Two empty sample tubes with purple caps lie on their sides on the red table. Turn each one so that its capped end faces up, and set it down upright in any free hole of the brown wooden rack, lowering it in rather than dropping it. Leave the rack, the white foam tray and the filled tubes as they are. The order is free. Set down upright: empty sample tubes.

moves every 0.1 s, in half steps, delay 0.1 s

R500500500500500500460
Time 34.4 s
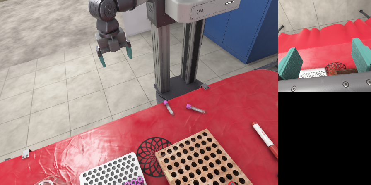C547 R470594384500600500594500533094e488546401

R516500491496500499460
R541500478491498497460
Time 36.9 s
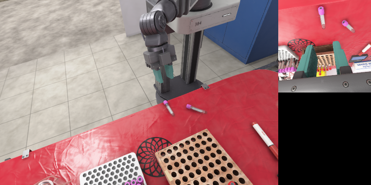C547 R514608363515593467592500540032e519562400

R500562500e500550500
R500562500e500550500
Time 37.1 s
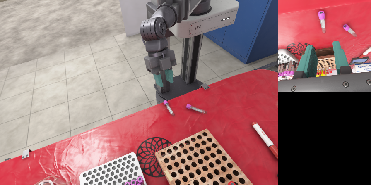C547 R514613362515593467592500540032e519567400

R500560500e500550500
R500560500e500550500
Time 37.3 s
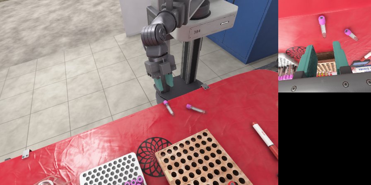C547 R514618362515593467592500540032e519572400

R500562500e500550500
R500558500e501550502
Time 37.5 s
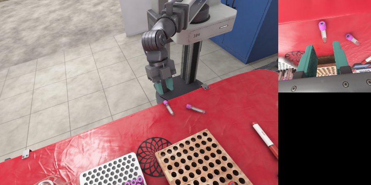C547 R514623362515593467592500540032e519577400

R500550500e499550504
R500534500e499536504
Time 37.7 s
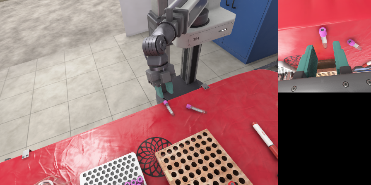C547 R514628362515593466592500540032e519582400

R500516500e499518503
hold
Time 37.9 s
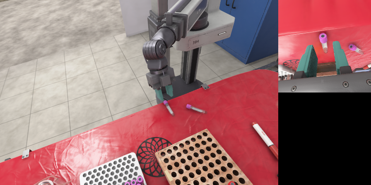C547 R514630362515593466592500540032e519585400

hold
R500500494500504500500
R503500489500508500500
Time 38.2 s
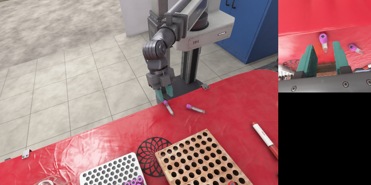C547 R514630362515593466592500540032e519585400

R504500486500512500500
R505500488500510500500
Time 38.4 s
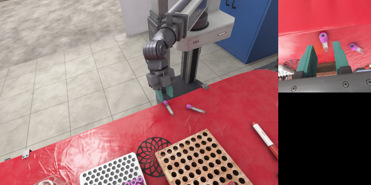C547 R514630361514593465593500537032e520585399

hold
R501500496
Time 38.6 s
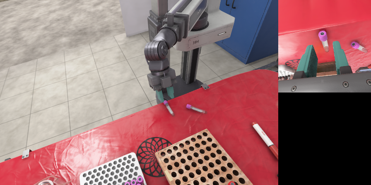C547 R514630360513593465594500534032e521585399

hold
hold
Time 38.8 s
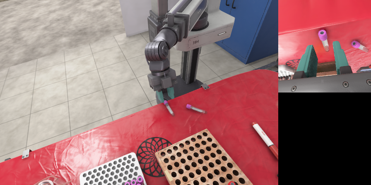C547 R514630360513593465594500533032e521585398

hold
R500504500
R500518500e503518501
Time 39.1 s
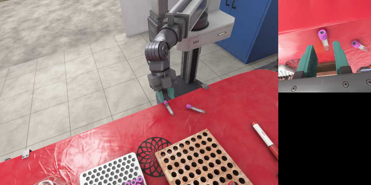C547 R514630360513593465594500533032e521585398

R500534500e503534501
R500542500e503542501
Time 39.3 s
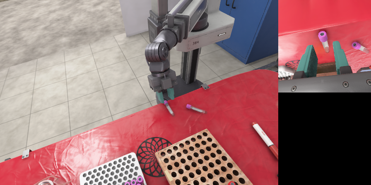C547 R514633360513593465594500533032e521587398

R500536500e501536502
R500520500e501522502
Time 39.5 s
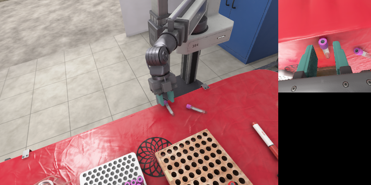C547 R514637360513593465594500533032e521591398

hold
hold
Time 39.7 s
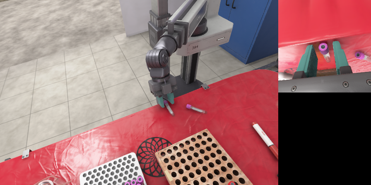C547 R514637360513593465594500533032e521592398

R500500500500502500468
hold
hold
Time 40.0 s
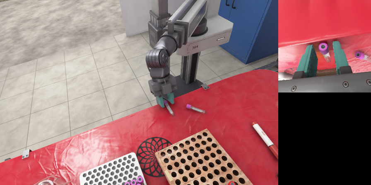C547 R514637360513593465594500533032e521592398

hold
hold
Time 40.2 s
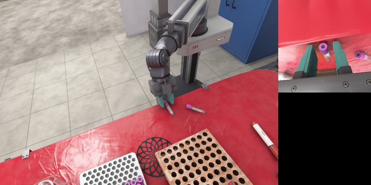C547 R514637360512593465595500533031e521592398

hold
hold
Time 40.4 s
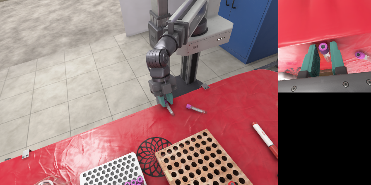C547 R514637360512593465595500533015e521592398

hold
hold
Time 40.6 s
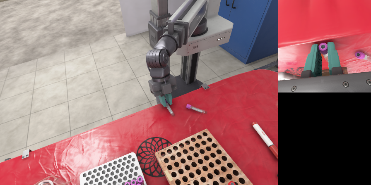C547 R514637360512593465595500533014e521592398

hold
R500496500
R500484500e501484502
R500468500e501468502
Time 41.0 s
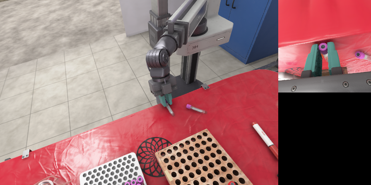C547 R514636360513593465595500533014e521591399

R500456500e501456502
R500456500e501458502
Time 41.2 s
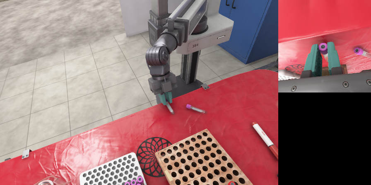C547 R514632360513593465595500533014e521587399

R500470500e501470502
hold
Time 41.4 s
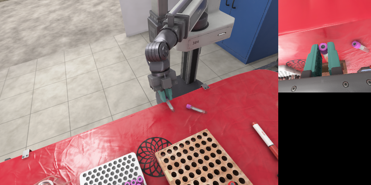C547 R514629360513593465595500533014e521584399

hold
hold
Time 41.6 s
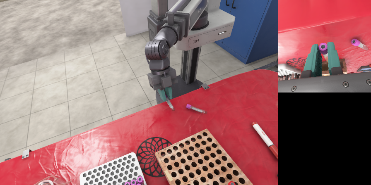C547 R514629360513593465595500533014e521583399

R494504502501492508500
R490506503503486516500
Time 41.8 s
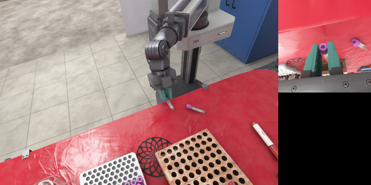C547 R514629360512593465594501534014e521584398

R485508505506478525500
R482506504509476529500
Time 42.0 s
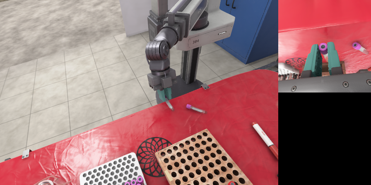C547 R513630360507594467591507540014e522584398

R479506500510474530500
R479504498510474530500
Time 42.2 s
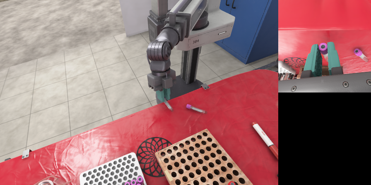C547 R511630360500596471586515548014e523584397

R478502497508472533500
R479498494508472533500
